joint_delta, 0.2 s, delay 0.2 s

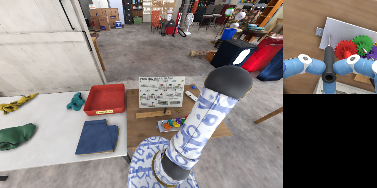R joints 37 24 -16 109 9 49 -134, 338 -329 173, 1 1 -100, 24 97 1, 13, tips 0 -15 131, 12 7 132, -12 7 132. Torso joints 595. Base. Camera 19 142 779, 68 -8 -73, -11 -99 0

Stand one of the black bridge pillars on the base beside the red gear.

R514547516521518433485487t500506496i491495494m509495493 B500500500
